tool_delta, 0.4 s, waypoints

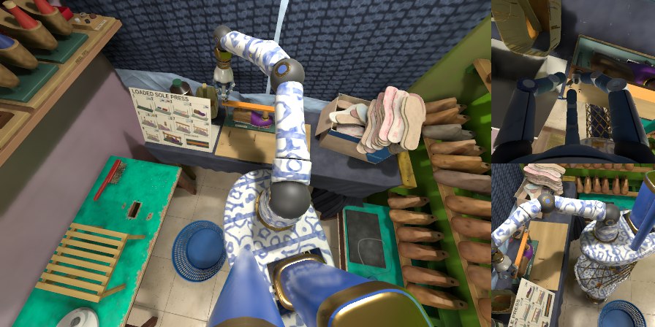R -111 614 658, -11 99 -5, 89 8 -44, 27, tips 0 -22 147, 19 11 146, -18 8 146. Base. Head -15 66. Camera 1570, 0 91 41, 100 0 0

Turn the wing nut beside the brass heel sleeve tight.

R500498516500500512501i500500500m499503501 B500500500 E500500
